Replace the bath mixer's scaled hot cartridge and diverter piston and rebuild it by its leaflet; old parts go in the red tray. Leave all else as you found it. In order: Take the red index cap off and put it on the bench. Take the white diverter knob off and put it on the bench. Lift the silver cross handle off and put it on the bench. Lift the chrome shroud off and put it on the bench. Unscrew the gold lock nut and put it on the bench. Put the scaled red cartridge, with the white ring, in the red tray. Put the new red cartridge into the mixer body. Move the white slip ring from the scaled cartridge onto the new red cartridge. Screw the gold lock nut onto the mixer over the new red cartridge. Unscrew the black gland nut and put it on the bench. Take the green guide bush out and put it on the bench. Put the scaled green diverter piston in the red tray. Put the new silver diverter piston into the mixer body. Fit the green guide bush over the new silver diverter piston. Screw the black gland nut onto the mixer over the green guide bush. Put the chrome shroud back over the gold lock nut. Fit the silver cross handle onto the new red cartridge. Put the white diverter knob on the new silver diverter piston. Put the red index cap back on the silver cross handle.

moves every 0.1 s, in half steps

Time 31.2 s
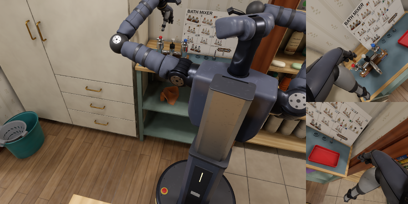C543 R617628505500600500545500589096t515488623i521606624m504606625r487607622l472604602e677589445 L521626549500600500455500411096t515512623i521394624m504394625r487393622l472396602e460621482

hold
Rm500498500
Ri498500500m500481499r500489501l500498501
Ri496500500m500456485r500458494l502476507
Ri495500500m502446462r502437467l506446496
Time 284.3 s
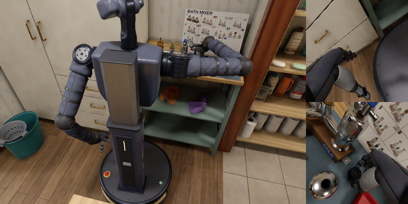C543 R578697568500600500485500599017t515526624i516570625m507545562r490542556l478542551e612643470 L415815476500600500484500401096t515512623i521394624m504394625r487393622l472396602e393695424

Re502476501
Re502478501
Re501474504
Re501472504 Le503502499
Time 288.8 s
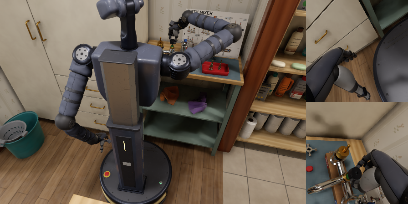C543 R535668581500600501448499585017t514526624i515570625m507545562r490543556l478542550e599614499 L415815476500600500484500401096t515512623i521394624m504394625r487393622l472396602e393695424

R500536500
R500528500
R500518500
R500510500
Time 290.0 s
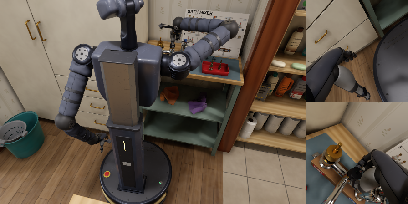C543 R535674581500600501510499600017t513526624i515571625m507545562r490543556l478542550e594611505 L415815476500600500484500401096t515512623i521394624m504394625r487393622l472396602e393695424

R500502500500604500500e437474563
R500502500498606499500
R500502500498594499500e430486559
R501502498500578500500t501517496i502483496
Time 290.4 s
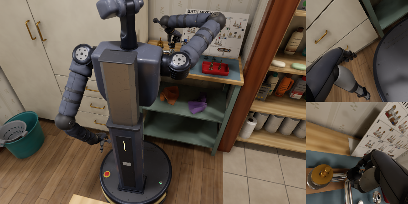C543 R535674582499600501574500568017t515526624i515570625m507545562r490543556l478542550e580607517 L415815476500600500484500401096t515512623i521394624m504394625r487393622l472396602e393695424

R501500498498552499500t501508499i501492499
R499498502t500499500i500501500
Rt500498500i500501500
Rt500498500i500503500
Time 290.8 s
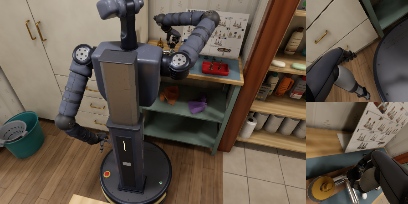C543 R535674582500600500587500549020t514523624i515572625m507545562r490543556l478542550e575607521 L415815476500600500484500401096t515512623i521394624m504394625r487393622l472396602e393695424

R500500500500484500500t501498500
R499500502500458500500
R502498501500432500500t500497500m500499504r500499502l500499501e547498461
R503498499500410500500t500497500m500499506r500498506l501498505
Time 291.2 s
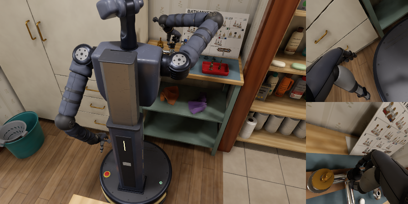C543 R535674582500600499570500572023t515521624i515574625m507545563r490543556l478542551e581607517 L415815476500600500484500401096t515512623i521394624m504394625r487393622l472396602e393695424

R501498498500396500500m500500506r500499504l500499504
R501500498499392502500m500500506r500497504l500500504e568526434
R500500500501400503500m500499505r500498504l501499504
R500500500502410501500m500499504r500499504
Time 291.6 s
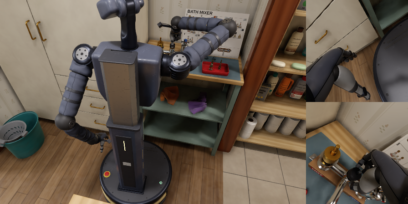C543 R535674582500600499501501600025t515519624i515574625m507544572r490539563l478540557e594612504 L415815476500600500484500401096t515512623i521394624m504394625r487393622l472396602e393695424

R500500500502416501500r500500502
R499498502501420503500r500501501l500500501
R499500502501422503500m499500501
R499500502500422500500e505550510
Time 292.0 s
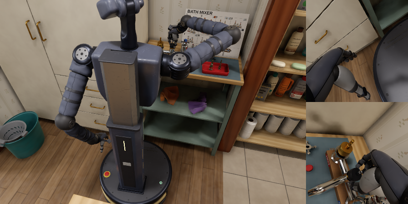C543 R535674582500600500445500583024t515519624i515574625m506543574r490540565l479539559e599619501 L415815476500600500484500401096t515512623i521394624m504394625r487393622l472396602e393695424

R500500500500418500500e499574523
R503502499500412500500e485572537
R503502499500404500500r500500501
R500500500500398500500l500500501
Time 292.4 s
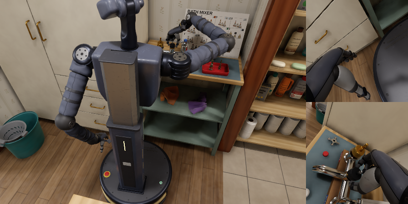C543 R535674582500600499409501542024t515519624i515574625m506543574r490540565l479539559e596632508 L415815476500600500484500401096t515512623i521394624m504394625r487393622l472396602e393695424

R497500501500394500500
R497500501500394500500t500502500i500498500e427502575
R499500502500406500500t500505500i500495500
R500500500501426498500
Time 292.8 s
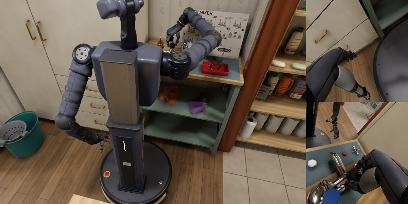C543 R535674582499600500408499460022t515521624i515573625m506543574r490540566l478539560e582634522 L415815476500600500484500401096t515512623i521394624m504394625r487393622l472396602e393694424

R501500498501454498500t500501500i500495500
Rt500499500i500495500
Ri500495500
R500500500499502497500t500507499i500495499r500500499
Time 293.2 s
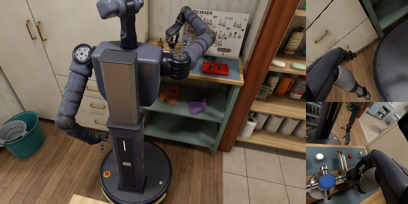C543 R535674582499600500418499442020t515520624i515569626m506543574r490540566l478539560e577634526 L415815476500600500484500401096t515512623i521394624m504394625r487393622l472396602e393694424

R502500501499522497500t501514498i502488497m501500497r500500497l501500497
R502500501501548498500t501520495i502482494e542496468
R502500501501574498500t502519495m500500497r500500497
R502500501500594500500t502520495i502481494m500500497r500500497l501500498
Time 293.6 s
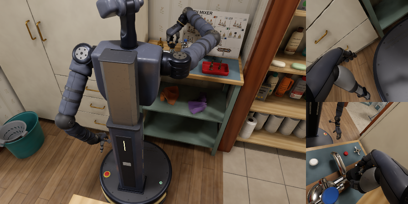C543 R535674582501600500404501471017t514523624i515568625m507543571r490540563l479539557e584633520 L415815475500600500484500401096t515512623i521394624m504394625r487393622l472396602e393694425

R502500501502606501500m500500497r500500497l501500498e571494427
R502500501502608501500i503482495m500500497r500500497l500500498
R501498498502600501500m500500497r500500497l500500498e549476434
R500498500502592501500e531460451
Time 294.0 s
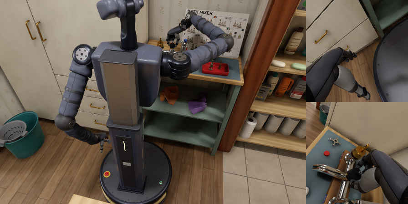C543 R535674582501600499407501537017t514524624i515568625m507543567r490540560l479539555e597631506 L415815476500600500484500401096t515512623i521394624m504394625r487393622l472396602e393694424

R500500500502586501500m500500497r500501498l500501498
R501498498502584501500
R500498500500582500500
R500500500500582500500t504518495m500501499r499501499l500501499e491458503
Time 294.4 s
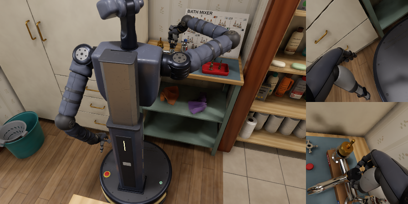C543 R535674582500600499454500589017t513524624i515568625m507543564r491541558l479540552e600623501 L415815476500600500484500401096t515512623i521394624m504394625r487393622l472396602e393695424

R498498499500582500500
R498498499501586498500
R498500499501594498500m500501499r500501499l500501499e459472547
R498498499501602498500
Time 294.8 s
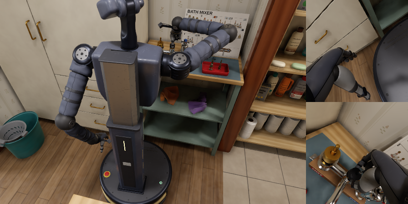C543 R535674582499600500507500600017t514524624i515569625m507544563r490542557l478541552e594617507 L415815476500600500484500401096t515512623i521394624m504394625r487393622l472396602e393695424

R498498499499606497500e430474570
R498498499498604499500
R498498499499588497500
R498498499499568497500t503513497i502486496r500501500e446492543
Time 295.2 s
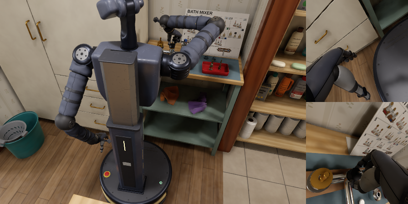C543 R535674582499600500578500563018t514524624i515568625m506545563r490542556l478542551e581613519 L415815476500600500484500401096t515512623i521394624m504394625r487393622l472396602e393695424

R498498499499538497500t501504499i501496499r500501500
Rt500499500i500501500r500499500
R498500499t500498500i500502500r500499500
Rt500497500i500503500
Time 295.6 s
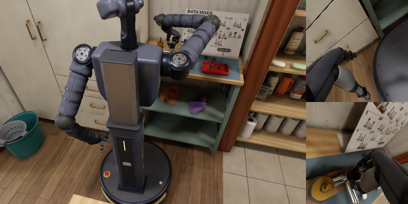C543 R535674582500600500587500549021t514522624i515571626m506545563r490542556l478542551e577612522 L415815476500600500484500401096t515512623i521394624m504394625r487393622l472396602e393695424

Rt500496500i500503500
Rt500497500
Ri500502500m500499504r500500503l500499503
Rt501500500m500498507r500499504
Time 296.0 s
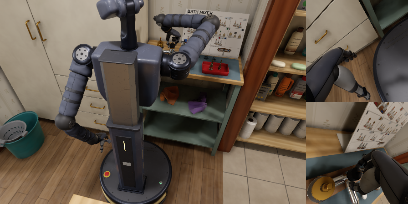C543 R535674582500600500587500549025t514519624i515574626m506545564r490542557l478542552e577613522 L415815476500600500484500401096t515512623i521394624m504394625r487393622l472396602e393695424

Rm500498507r500497504l501498505
Rm500500506r500499506l500499503
hold
Rl500500502
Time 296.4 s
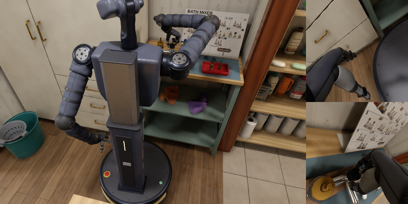C543 R535674582500600500587500549025t515519624i515575626m506543572r490540564l478540556e577613522 L415815476500600500484500401096t515512623i521394624m504394625r487393622l472396602e393695424

R500500500500494500500
R500500500500472500500
R500500500499444502500
R501498498499418502500l501499501
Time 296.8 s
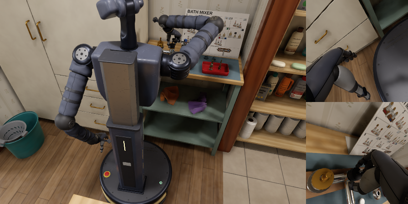C543 R535674582500600499570501572025t515519624i515575626m506544572r490540565l478540558e581613519 L415815476500600500484500401096t515512623i521394624m504394625r487393622l472396602e393695424

R503498499500402500500e567510438
R500500500500396500500
R500500500501396503500
R500502500501402503500m500500501e543518447
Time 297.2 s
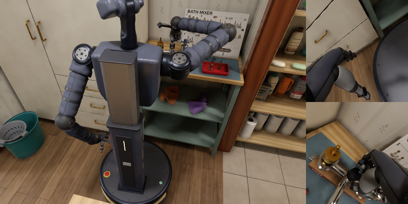C543 R535674582500600499510501599025t515519624i515575626m506544572r490540565l479539559e595617506 L415815476500600500484500401096t515512623i521394624m504394625r487393622l472396602e393694424

R502500501501410503500
R500498500501416503500r500500501
R500500500499420502500m500500501l500500501e513520487
R499502502500420500500e502532507
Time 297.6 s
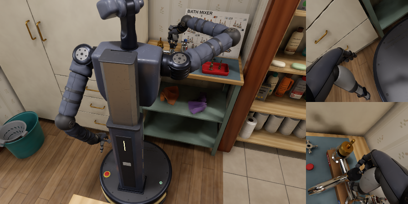C543 R535674582500600499443501582025t515519624i515575626m506544574r490540566l479539559e599620501 L415815476500600500484500401096t515512623i521394624m504394625r487393622l472396602e393695424

R499500502502418501500e497560520
R500502500499414502500e490572530
R502502501500406500500
R500502500500398500500
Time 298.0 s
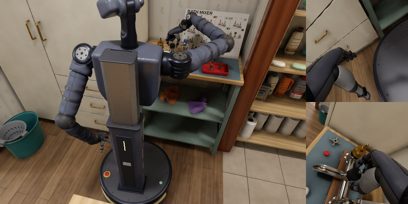C543 R535674582500600500404500529025t515519624i515575626m506544574r490540566l479539559e597632507 L415815476500600500484500401096t515512623i521394624m504394625r487393622l472396602e393694425

R498500499500394500500
R498500499500394500500e429502575 Le498500499
R499500502500402500500t500504500i500495500
R499498502501420498500e433484556
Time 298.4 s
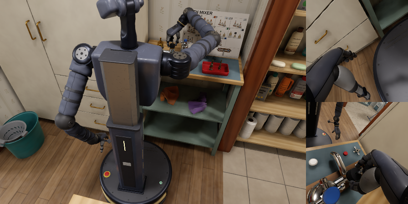C543 R535674582499600500407499464024t515520624i515574626m507544574r490540566l479539559e583634522 L415815476500600500484500401096t515512623i521394624m504394625r487393622l472396602e393694425

R500498500501446498500t500504500i500495500
R501498498501474498500t500499500i500494500
Ri500494500
Rt500504499i500497499
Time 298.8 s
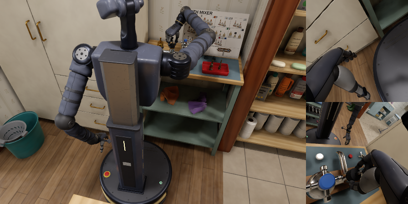C543 R535674582499600500419499442021t515520624i515568626m507544574r490540566l479539559e577633526 L415815476500600500484500401096t515512623i521394624m504394625r487393622l472396602e393694424

R502500501499516497500t501512498i501491497m500500498r500500498l500500498
R502500501499540497500t501518497i502484495m500500497r500500497
R502500501501566498500t502519496i503482495m500500497r500500497l501500497
R502500501502590501500i503481495m500500497r500500497e572500435
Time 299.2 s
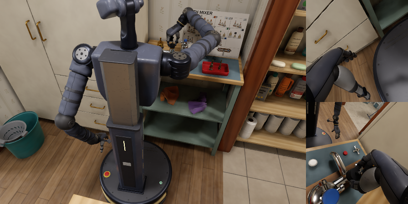C543 R535674582501600500406501466018t514523624i515568625m507544571r490540563l479539557e583634521 L415815476500600500484500401096t515512623i521394624m504394625r487393622l472396602e393694424

R503500499502604501500m500500497r500500497l501501497
R503500499500608500500i502481494m500500497r500500497e564482427
R501500498499602502500m500500497r500500497l500500498
R501500498501594503500m500500497r500501497l500500498e538468443
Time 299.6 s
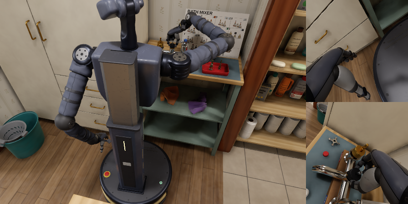C543 R535674582500600499412501548017t513523624i515568625m507544567r490540559l479540554e596631507 L415815476500600500484500401096t515512623i521394624m504394625r487393622l472396602e393695424

R501500498502588501500
R501500498500584500500t504518496i502482495m500500497r499501498l500501498
R501500498500582500500
R501500498500582500500e492456499
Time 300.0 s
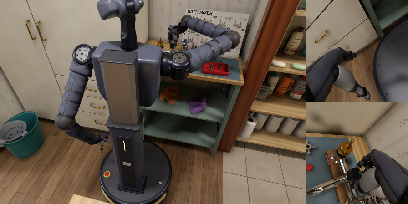C543 R535674582499600499456500590017t514524624i515568625m507544564r490541557l478541552e600624501 L415815476500600500484500401096t515512623i521394624m504394625r487393622l472396602e393695424

R499500497501584498500m500501499r500501499l500501499
R499500497501584498500
R498500499501590498500e463472542
R498500499499600497500
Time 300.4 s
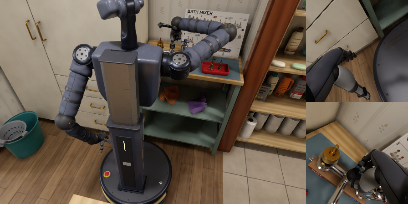C543 R535674582499600500520500598018t514524624i514568626m507545563r490542556l478542551e595617505 L415815476500600500484500401096t515512623i521394624m504394625r487393622l472396602e393695424

R498498499499606497500
R498500499501608498500e429480569
R498498499501594498500
R496498499499576497500t503515496i503483495r500501500
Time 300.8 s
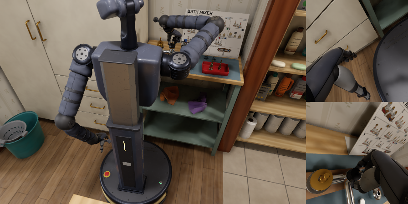C543 R535674582499600500580500561018t514524624i514568626m507545563r490542556l478542551e582613518 L415815476500600500484500401096t515512623i521394624m504394625r487393622l472396602e393695424

R498500499498546499500t501506499i501493499
R498500499498518499500t500499500i500501500r500499500
Rt501498500i500502500r500499500
R498500499t501497500i500502500
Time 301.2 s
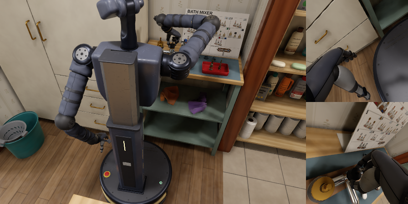C543 R535674582499600500587501549021t514522624i515571626m507545563r490542556l478542551e577613522 L415815476500600500484500401096t515512623i521394624m504394625r487393622l472396602e393695424

Rt500496500i500503500
Rt500497500i500504499m500499504r500500503l500499503
Rm500498507r500499503
Rm500498507r500499507l501498506
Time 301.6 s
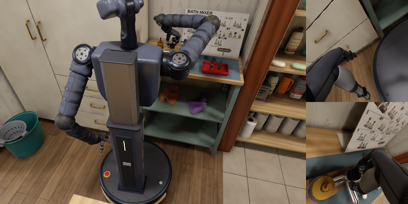C543 R535674582500600500587501549025t514519624i515575625m507543567r490541559l478541553e577613522 L415815476500600500484500401096t515512623i521394624m504394625r487393622l472396602e393695424

Rt501500500i501500500m500500506l500499503
Rm499501504l500500503
Rr500500502l500500502
R500500500500498500500m500500502r500500502l501499503
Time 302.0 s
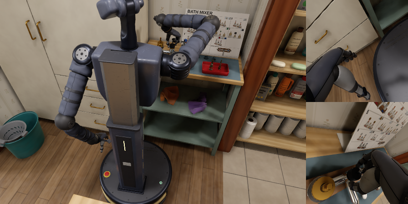C543 R535674582500600500587501549025t515519624i515575625m506544573r490541564l478539558e577613522 L415815476500600500484500401096t515512623i521394624m504394625r487393622l472396602e393695424

R500500500500478500500l501500502e513492487
R500500500500452500500r500500501
R501498498500426500500
R501500498502406501500e566512442
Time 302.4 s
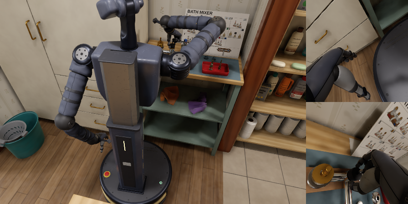C543 R535674582500600499560501580025t515519624i516575625m506543574r490541566l479539559e583613517 L415815476500600500484500401096t515512623i521394624m504394625r487393622l472396602e393695424

R502500501501396503500
R500500500499394502500
R500500500500400500500e548522444
R500500500502410501500e532506456
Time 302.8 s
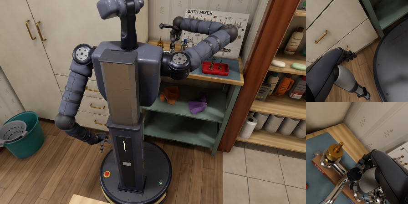C543 R535675582501600499497501600025t515519624i516575625m506543574r490541566l479539559e596617504 L415815476500600500484500401096t515512623i521394624m504394625r487393622l472396602e393695424

R500498500501416503500
R500498500501418503500
R502500501499420502500
R501500503499418502500e502556513
